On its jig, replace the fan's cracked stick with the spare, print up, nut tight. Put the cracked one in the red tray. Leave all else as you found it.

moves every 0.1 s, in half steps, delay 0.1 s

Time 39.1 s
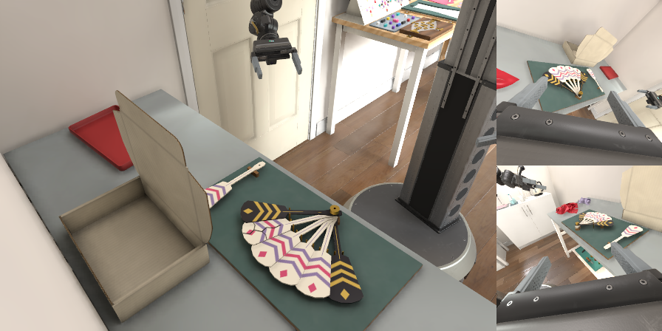C540 R517629502519532407402496478110e540568607 L597612369405529506494462592110e718576392

hold
B504500498
B514500492
B528500485
B541499478
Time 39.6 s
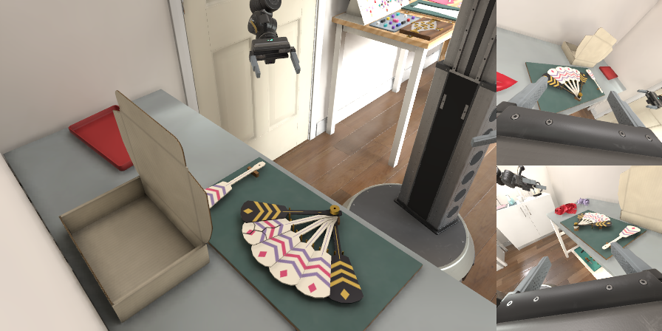C540 R513628502517532407402495480110e537568606 L590612367405529508497462593110e710576387

B551499473
R492504499 L490504497 B557498470
B560498468
B557498470
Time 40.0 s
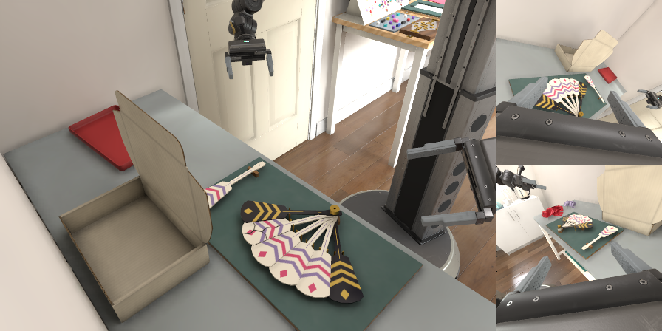C540 R490629503509532406401496490110e525568605 L553613361406529517505462592110e677576371

B553499473
B544499477
B534499482
R504498500 L506496501 B520500490
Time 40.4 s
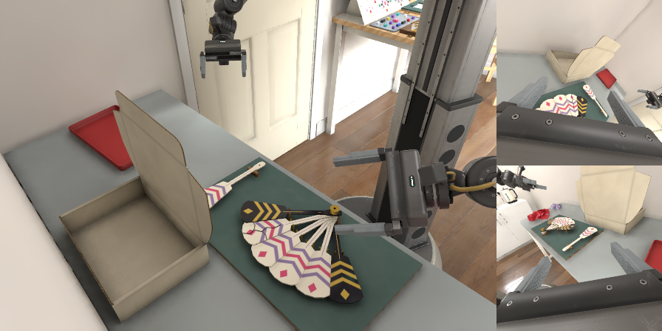C540 R472629505502532405400497497110e515568605 L525613360408530524512462592110e649576360

B507500500
B500500511
B499500524
L504500498 B499500538
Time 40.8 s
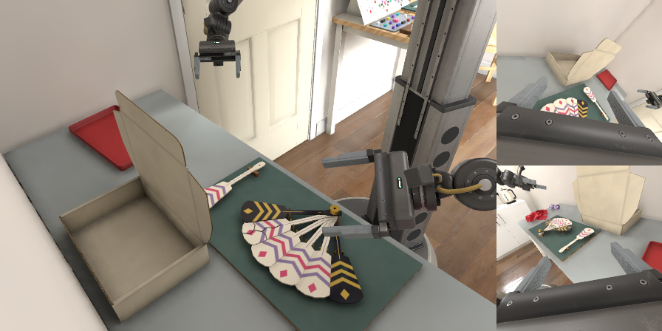C540 R471628501505532405400496494110e510568601 L529612357407529521509462592110e652576361

R495502494 B500500550
B500500559
L502500498 B500500567
R504498500 B500500572
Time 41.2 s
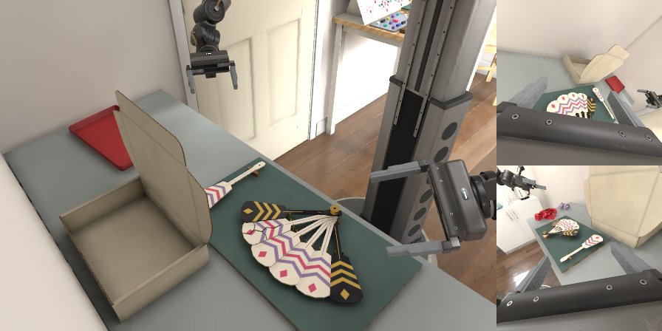C540 R470629477521532408403496476110e492568583 L553612346405530505493462592110e674576371

B500500573
B500500570
B500500566
B500500559
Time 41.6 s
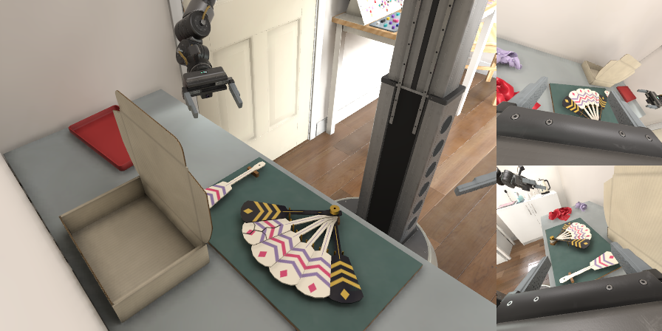C540 R477629449541532414410496456110e474568556 L585612338406529484473462588110e697576389

B500500549
B500500537
R500500502 L498500502 B500500523
R498500504
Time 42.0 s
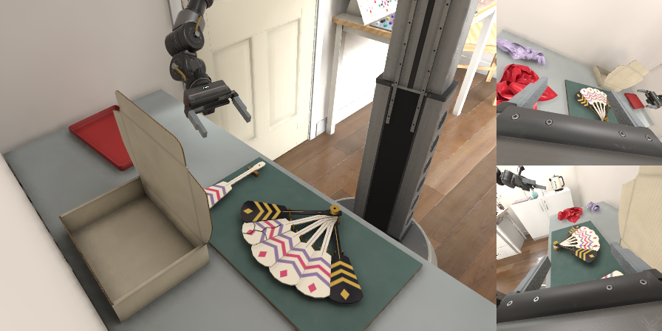C540 R482629434550532420416496446110e467568541 L603612337408529473463462585110e708576401

R496500504 L494500501
hold
hold
hold
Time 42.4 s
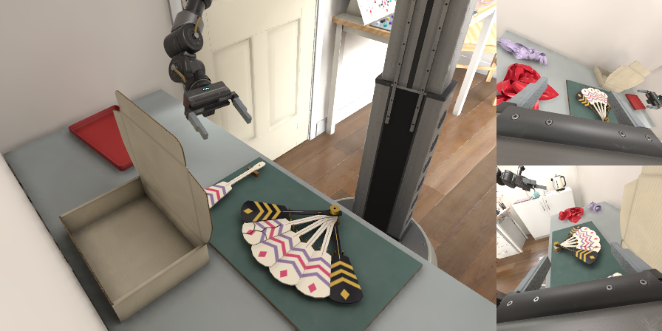C540 R482629434551532420416496446110e467568541 L603612337408529473463462585110e708576401

hold
R497502474506510497460 L500500520495506492460
R490504449512520497460 L499500542490514483460
R488504427515528494460 L494500559485520477460
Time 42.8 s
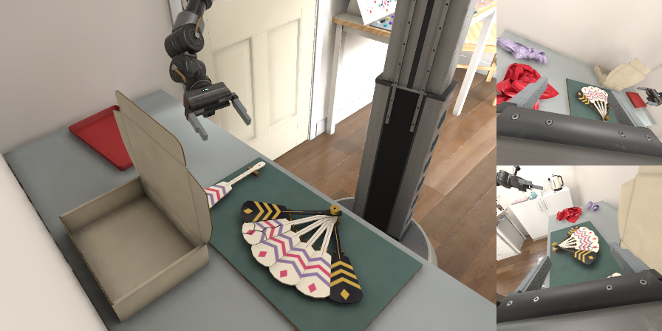C540 R481629430546534418413499451093e467570539 L603612341409533476464467587104e710574401

R487504419517530494460 L493502565483522476460
R487506417519532494460 L489506566485524471460
R486506423519534494460 L483510564487524469466
R482506432520534496466 L474514561487524469500
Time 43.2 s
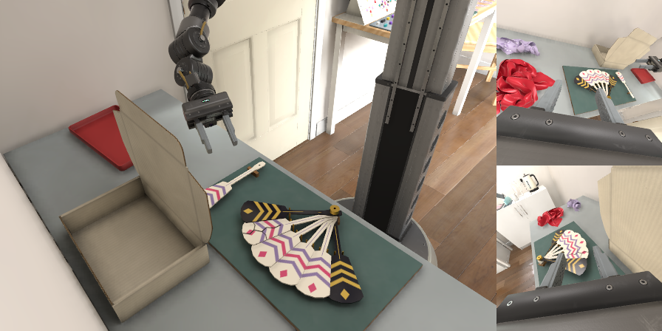C540 R479630414529543415405508471035e469575530 L600613354414548485474483595047e713567396

R484506443520534496500 L468518560487522469500
R485504453520534496500 L460522561489522469500
R486502461520534496500 L456526559489522469500
R485502469520534496500 L452528556490522467500
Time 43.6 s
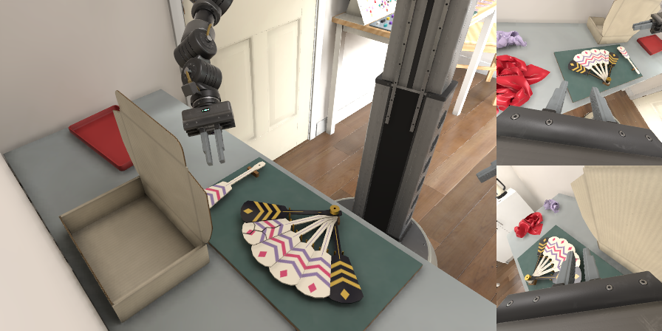C540 R475631403511554417401514496016e471578522 L593618366424565493487495599041e706570388

R485504477522534498500 L449530552492522467500
R488504485520534498500 L445532548492522467500
R489506493520534496500 L441534549492522467500
R494512503520534496500 L435536551492522467500e348536438
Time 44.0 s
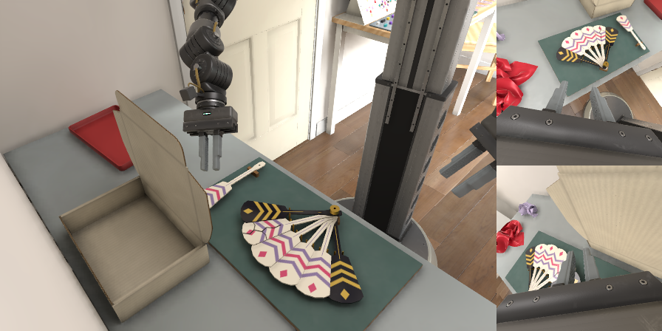C540 R473632400494565424403515521016e473580516 L582625376440580499502503600041e685579377

R495514513518534498500 L431536552492522467500e335512429
R500518522518534500500 L429538550492522465500e327488424
R501518530518534500500 L432536544492522465500e322470433
R508522537518536500500 L432538544494522464500e317460450
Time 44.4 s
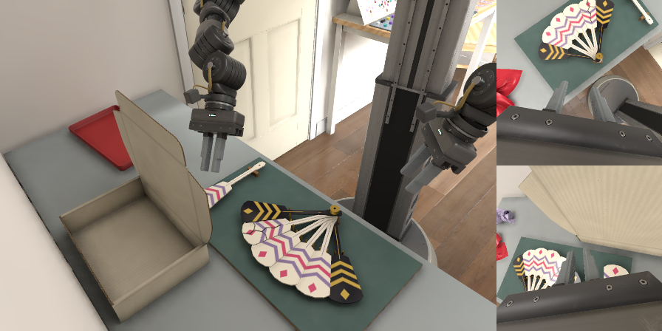C540 R472635404478574437412512545016e475583513 L568632386460592502518506598041e651578363

R513524547518536500500 L431538546494522466500e316454470
R520528556516536498500 L429538546494522466500e316446488
R527530563514536498500 L430538544494522466500e320444510
R534536573514536496500 L440536537494522466500e336444526
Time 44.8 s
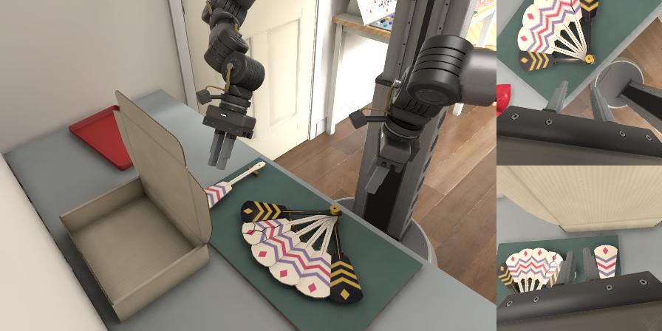C540 R476641414465581453426507567016e481588515 L553640395483598502534504594041e615569360

R541538580514536496500 L449536534495520468500e355450540
R550542585512536497500 L459542527495514476500e390462540
R554542587512536497500 L468550520499508488500e426476536
R549538579510532497500 L479558510500504496500e459494527
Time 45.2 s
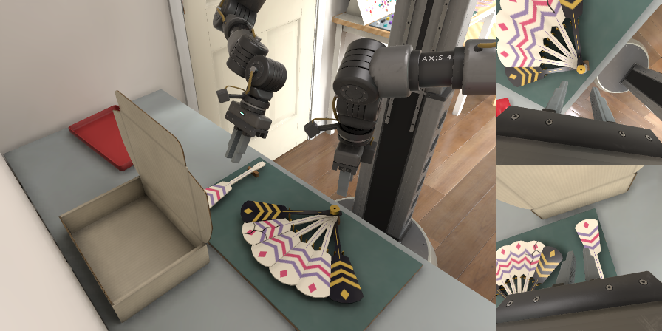C540 R485649431457585469445502583016e487593521 L544649400500600500544500590041e592561368

R541530564508526497500 L489556505e482510522
R524518538504516498500 L496538502
hold
hold
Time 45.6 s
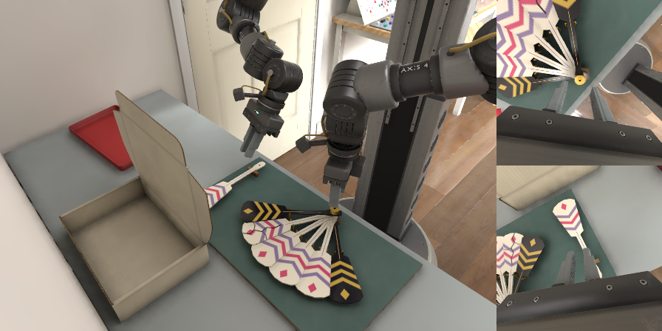C540 R491653440455586477456501590016e488593524 L543657401500600500544500590041e589562371

L500500502
hold
hold
L498518502
L498536502
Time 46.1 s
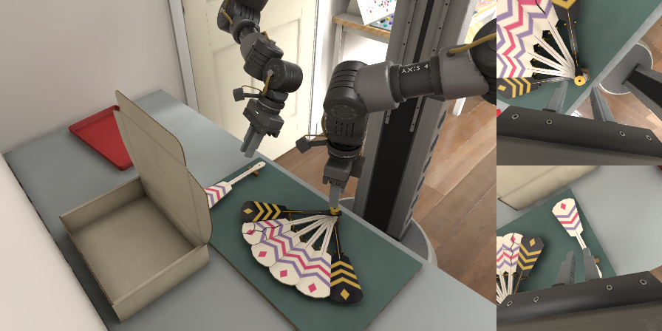C540 R491653440455587478456500590016e489594524 L543658401500600500544500590041e589563372

L498540502
L500534500
L500530500
L500526500
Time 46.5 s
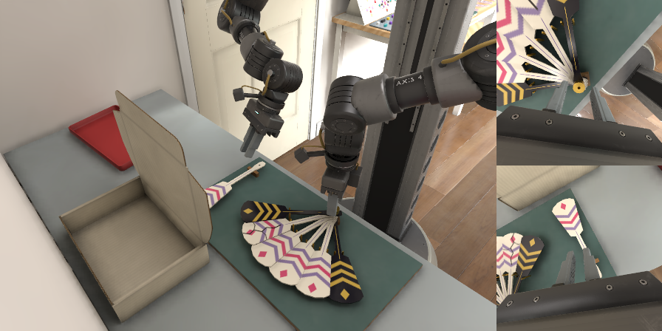C540 R491653440455587478456500590016e489594524 L543666401500600500544500590041e589567375

L500516500
hold
hold
L500500500500500500460
L500500500500500500460
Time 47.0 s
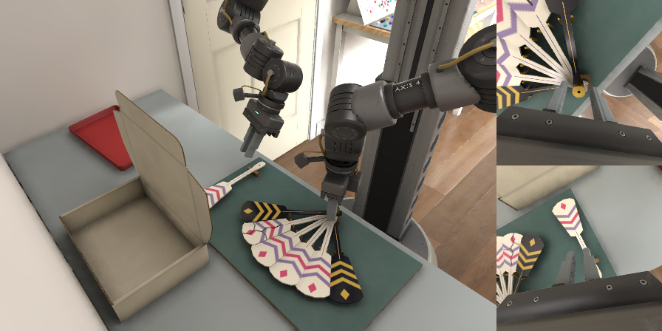C540 R491653440455587478456500590016e489594524 L542668401500600500544500590041e589568376

L500498500500500500460
L500498500500500500462
hold
hold
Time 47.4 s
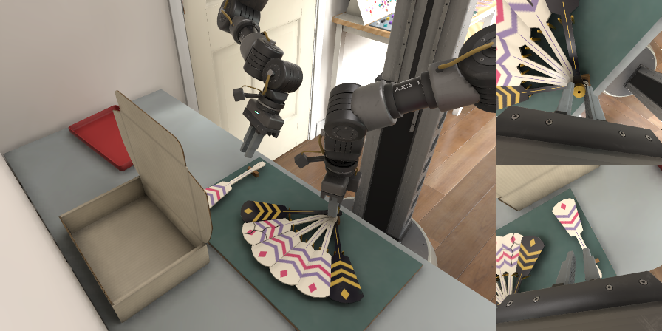C540 R491653440455587478456500590016e489594524 L542668402500600500544500590020e589568376

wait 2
L500500500500454500500
L500500500500406500500
L502500500500382500500
L500500500500380500500
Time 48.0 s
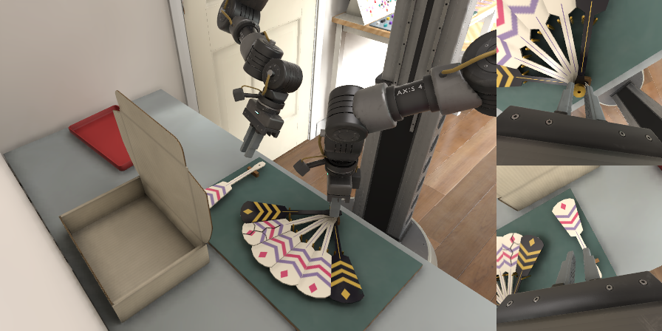C540 R491653440455587478456500590016e489594524 L542668401500600500494500600020e592572377

L500500500500382500500
L500500500500380500500
L500500500500380500500
L500500502500378500500
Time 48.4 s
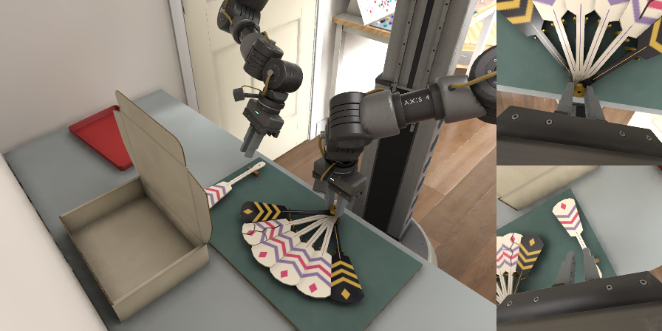C540 R491653440455587478456500590016e489594524 L542668401500600500422500563020e596578380

L500500502500380500500
L500500502500380500500
L500500502500380500500
L500500502500380500500
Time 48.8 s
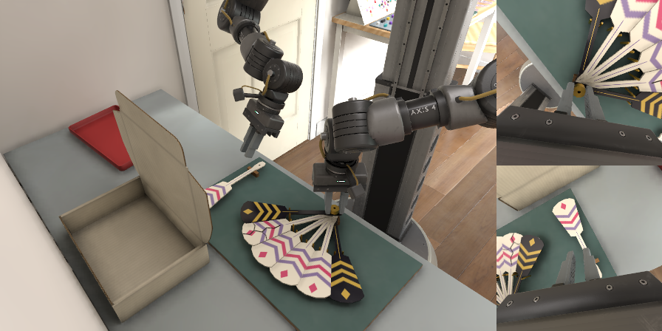C540 R491653440455587478456500590016e489594524 L543668401500600500401500484020e599584384

L500500502500380500500
L500500502500380500500
L498502502500380500500
L498502500500380502500
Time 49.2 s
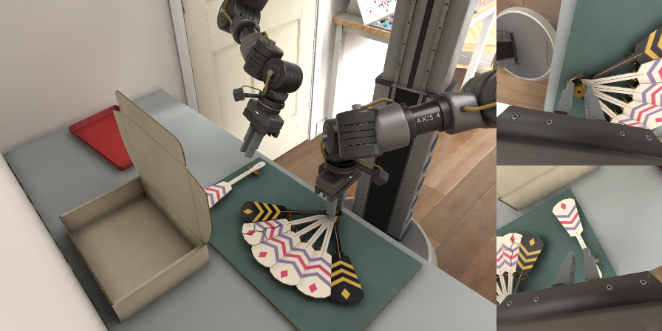C540 R491653440455587478456500590016e489594524 L543668401500600500445500416020e602589390

L498500500500380502500
L498500500500380500500
R500500500 L498500502500380500500
L498500502500380500500
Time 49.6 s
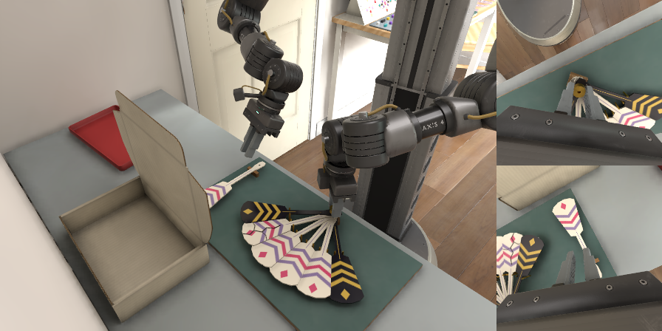C540 R491653440455587478456500590016e489594524 L543668401500600500525500403020e604594397

L496500502500380502500e519534560
L498500500500386502500e525540580
L500500502500414502500
L500502502500448502511
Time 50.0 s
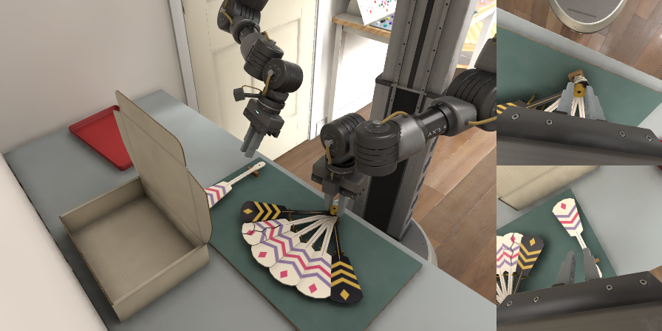C540 R491653440455587478456500590016e488594524 L543668402500600500585500447020e608601410

L500502500500478500500
hold
hold
hold
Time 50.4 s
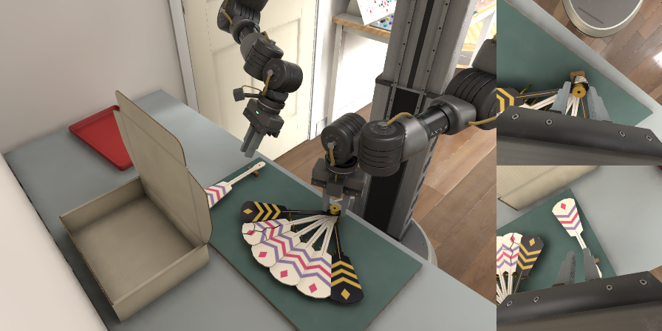C540 R491653440455587478456500590016e489594524 L543668401500600500590500456031e609601411

L498498500
hold
hold
hold
L500500500500546500500e497496488
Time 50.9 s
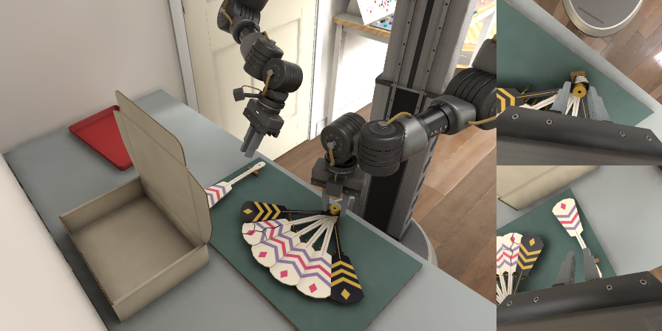C540 R491653440455587478456500590016e489594524 L542668402500600500590500456031e609601411

L500500500500592500500
L500500498500616500500
L502500498500620500500
L500500500500620500500
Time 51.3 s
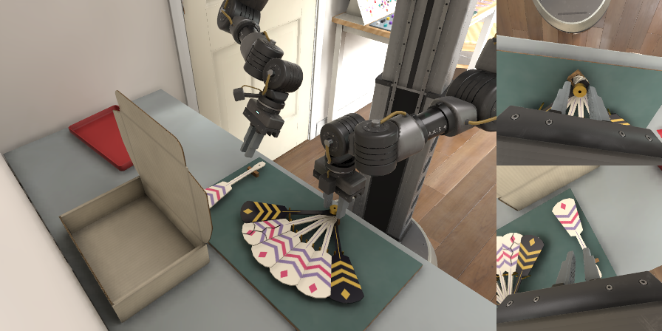C540 R491653440455587478456500590016e489594524 L542668402500600500538500408031e606598403

L502500500500618500500
L500498500500620500500
L502498500500620498500
L500500500500620498500
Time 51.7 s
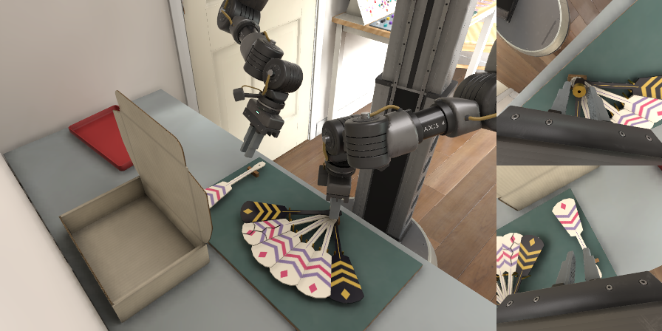C540 R491653440455587478456500590016e488594524 L542668402500600500458499409031e604592394

L500500500500620500500
L500500500502618500500
L500498500502620500500
L500498500500618500500
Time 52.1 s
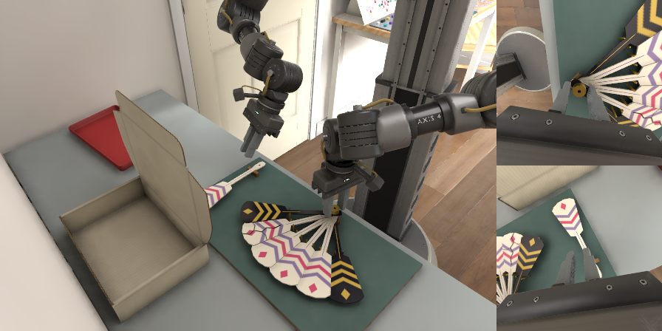C540 R491653440455587478456500590016e488594524 L542668402500600500404500471031e601587387

L500498500500620500500
L500500500500620500500
L500500500500620500500
L500500500500618500500
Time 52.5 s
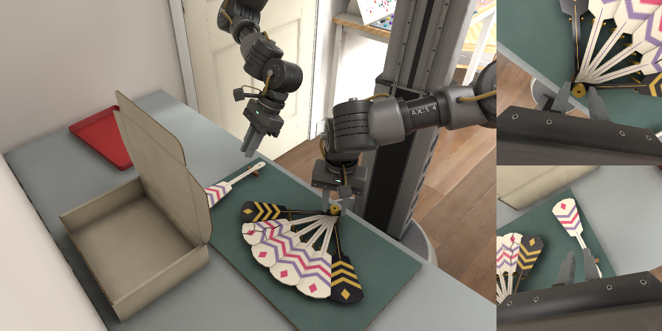C540 R491653440455587478456500590016e488594524 L543668401500600500414500551031e598581382

L500498500500620500500
L500498500500618500500
L500498502500620500500
L500500502500620500500
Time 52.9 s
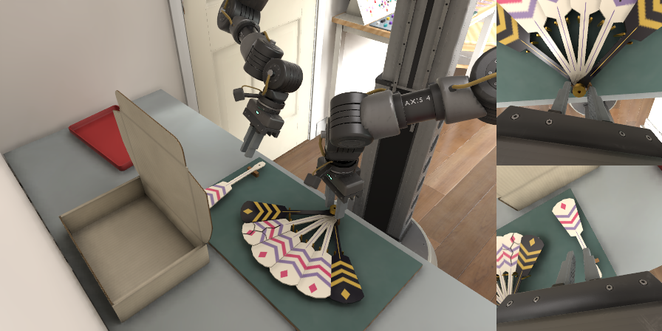C540 R491653440455587478456500590016e488594524 L542668402500600500480500598031e594575378

L500500500500618500500
L500500498500618500500
L500498500500618500500
L500498500500620500500
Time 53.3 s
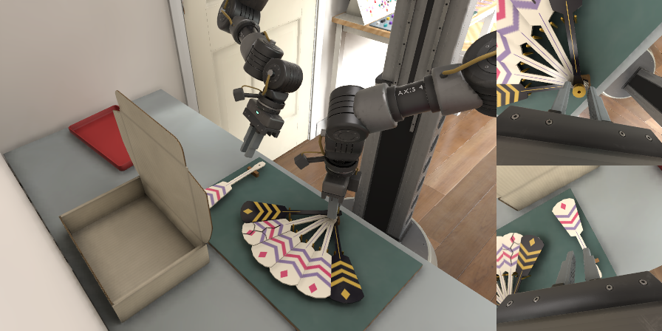C540 R491653440455587478456500590016e488594524 L542668402500600500559501581031e590569376

L500498500500612500500
L502500500500582500500
L502500500500544500500
L500500500500518500500
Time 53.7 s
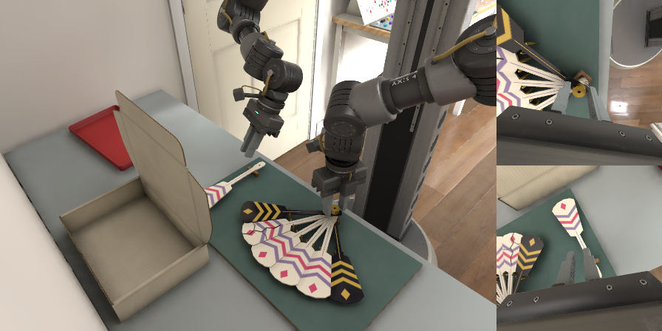C540 R491653440455587478456500590016e488594524 L543668402499600500594501534031e586564375

hold
hold
L500500500500498500469
hold
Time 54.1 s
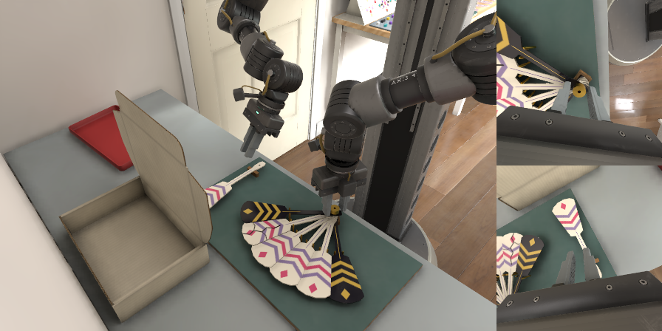C540 R491653440455587478456500590016e489594524 L542668402499600500595501532031e586563375

hold
hold
hold
hold
L500500500500494500500
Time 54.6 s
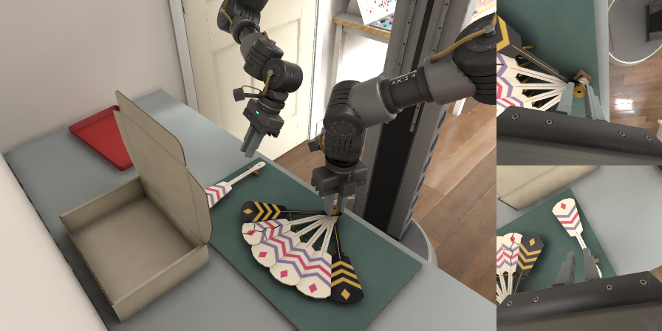C540 R491653440455587478456500590016e489594524 L542668401499600500595501533020e586564375

L500500500500454500500
L500500500502410500500e523532506
L500500500502386500500
L502500500500382500500
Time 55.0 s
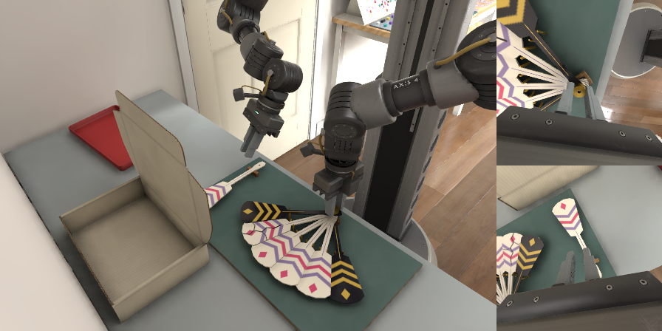C540 R491653440455587478456500590016e488594524 L542668401500600500567500574020e589568376

L502500500500380500500
L500500502500380500500
L500500502500378500500
L500500500500380500500
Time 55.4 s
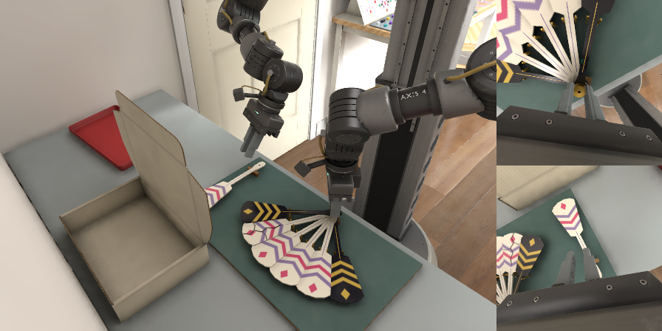C540 R491653440455587478456500590016e488594524 L543668401500600500490501599020e594575378

L500500500500380502500
L500500500500380502500
L500500502500382500500
L500500502502380500500
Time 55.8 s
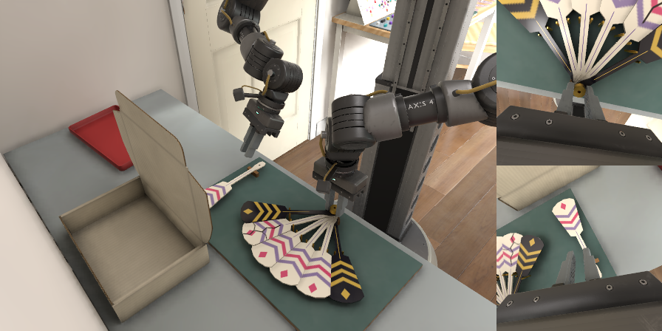C540 R491653440455587478456500590016e488594524 L543668401500600500419500559020e598581382

L500500502500380500500
L500500502500380500500
L500500502500382500500
L500500502500380502500
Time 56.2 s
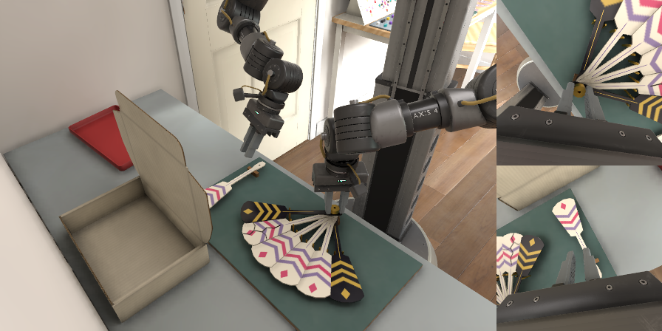C540 R491653440455587478456500590016e488594524 L543668401500600500402500480020e601586386

L500500502500378502500
L500500500500378500500
L500500500502380500500
L500500502500380500500
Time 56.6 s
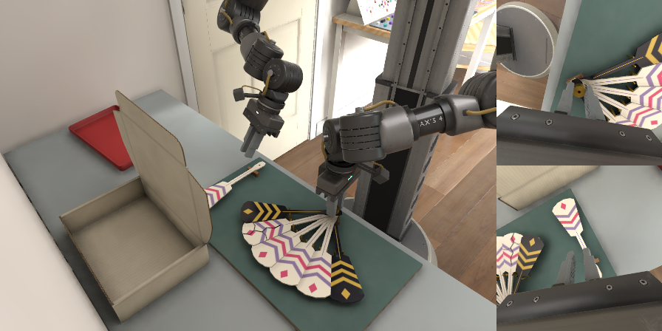C540 R491653440455587478456500590016e488594524 L543668401500600500450500413020e603591392

L500500500500380500500e513530545
L500500500500380500500
L498500500500380500500
L496500502498380500500e522538574
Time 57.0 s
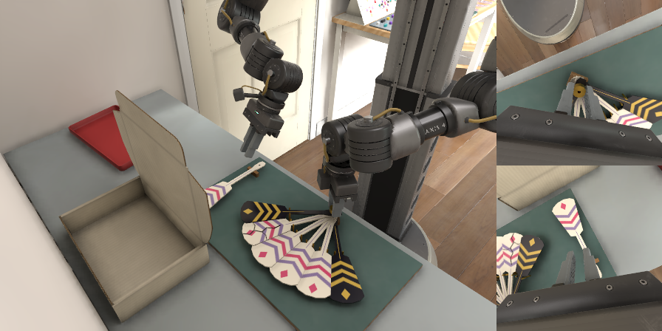C540 R491653440455587478456500590016e489594524 L543668401500600501531501405020e606597401

L498500502498380500500
L500500502500386502500
L500502500500422502500
L500502500500460500511
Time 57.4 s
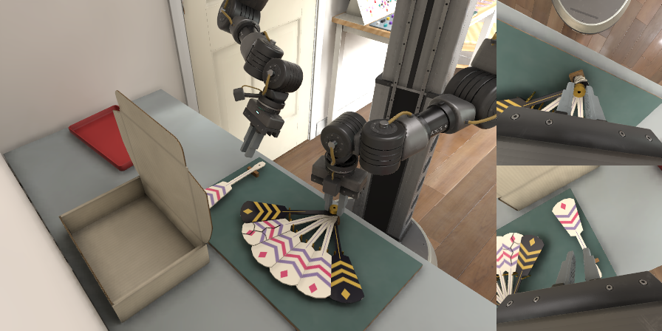C540 R491653440455587477456500590016e488594524 L543668402500600500587500450020e610602414

L500502500500486500500
hold
hold
hold
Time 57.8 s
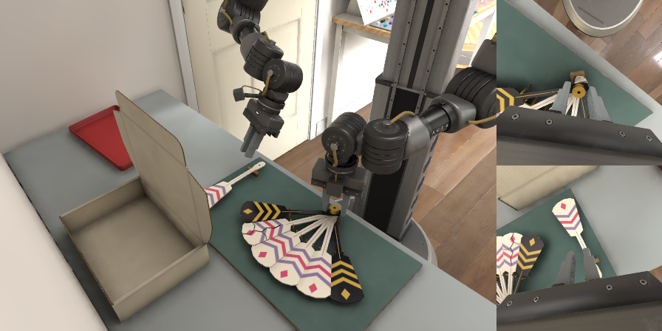C540 R491653440455587478456500590016e488594524 L543668402500600500590500456031e610603415

L500498500
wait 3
L500500500500546500500
L500500500500592500500
L500500498500616500500
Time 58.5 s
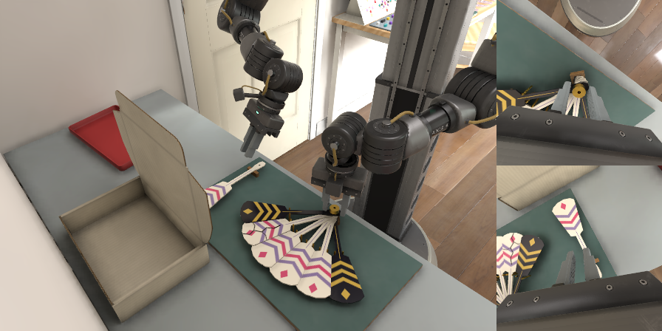C540 R491653440455587478456500590016e488594524 L543668402500600500579500439031e609601411

L498500498500620500500
L500500500500620500500
L500498500502618498500
L502498500502618498500
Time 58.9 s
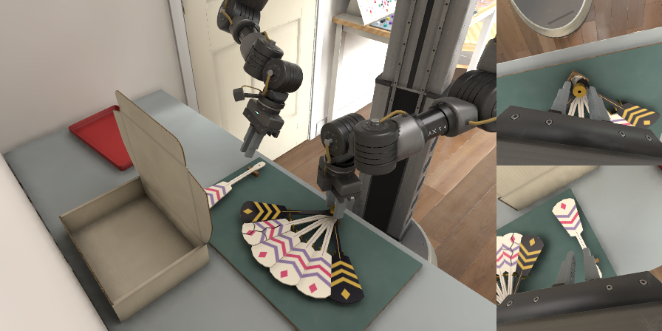C540 R491653440455587478456500590016e488594524 L542668402499600499508499400031e606597401

L500498500500618500500
L500500500500618500500
L500500500500618500500
L500500500500618500500
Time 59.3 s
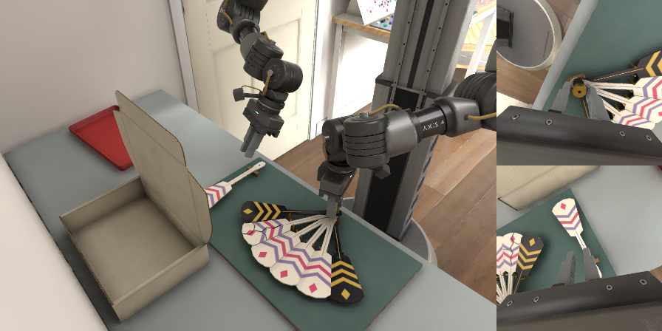C540 R491653440455587478456500590016e488594524 L542668402500600499432499427031e604591392

L500500500500620500500e489478471
L500498500500620500500
L500498500500620498500
L500498500500620498500
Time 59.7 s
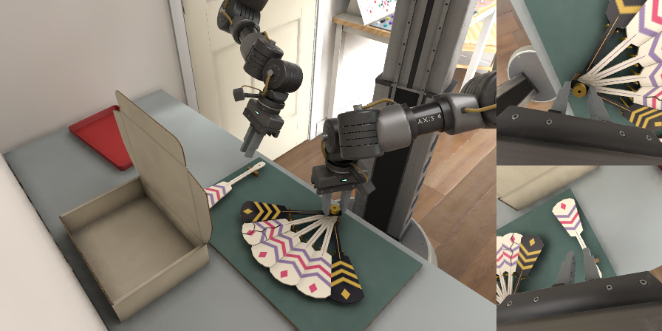C540 R491653440455587478456500590016e489594524 L543668402499600500400499501031e601586387

L500500500500618500500
L500500500502620500500
L500498500502620500500
L500498500500620500500
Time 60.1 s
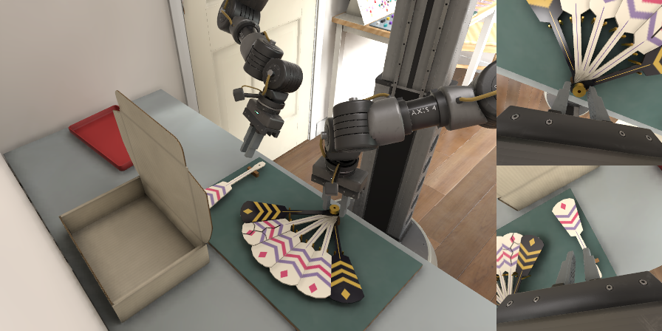C540 R491653440455587478456500590016e489594524 L543668402500600500434500575031e597581382

L500500500500618500500
L500500500500618500500
L500498500500620500500
L500498500500618500500e485474488
